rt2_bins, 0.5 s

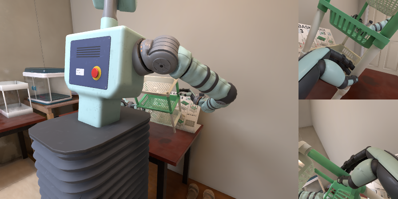R 525 -124 931, -40 92 3, 84 35 41, 12, tips 13 23 105, 20 47 106, 6 49 106. L 449 129 752, -44 -74 -51, -69 65 -33, 10, tips 13 -26 104, 20 -49 105, 5 -48 105. Base. Camera -375 -476 1109, 81 53 -24, 55 -83 2

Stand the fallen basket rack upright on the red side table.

0 151 130 112 126 197 126 255 129 128 127 129 129 128 128 128 128 109 131 140 126 197 126 255 128 128 128 128 128 128 128 128 128 128 128 128
